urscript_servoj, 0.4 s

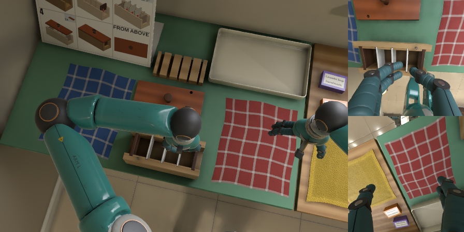R joints 105 34 -82 80 97 -83 -23, 507 -12 166, 0 0 -100, 0 100 0, 126, tips 0 -75 146, 12 74 147, -12 74 147. L joints 60 81 -42 136 -89 95 -4, 324 269 158, -2 4 -100, 30 -95 -4, 13, tips 0 16 145, 12 -15 146, -12 -15 147. Torso joints 464. Base. Camera 129 166 1121, 26 17 -95, 51 -86 -1
servoj([1.8332, 0.5997, -1.4326, 1.4032, 1.7012, -1.4573, -0.3929]) # right
rq_move(0) # right
set_thumb([0.000, -0.075, 0.146]) # right
set_index([0.012, 0.074, 0.147]) # right
set_middle([-0.012, 0.074, 0.147]) # right
servoj([1.0475, 1.4148, -0.7246, 2.3711, -1.5564, 1.6651, -0.0741]) # left
rq_move(228) # left
set_thumb([0.000, 0.016, 0.145]) # left
set_index([0.012, -0.015, 0.146]) # left
set_middle([-0.012, -0.015, 0.147]) # left
set_torso([0.464])
set_base([0.000, 0.000, 0.0000])

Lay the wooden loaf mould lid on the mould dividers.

servoj([1.8339, 0.5957, -1.4330, 1.3980, 1.7014, -1.4582, -0.3943]) # right
servoj([1.0438, 1.4163, -0.7253, 2.3679, -1.5579, 1.6624, -0.0794]) # left
rq_move(227) # left
set_index([0.012, -0.014, 0.147]) # left
set_middle([-0.012, -0.014, 0.147]) # left
set_base([0.003, 0.003, 0.0290])
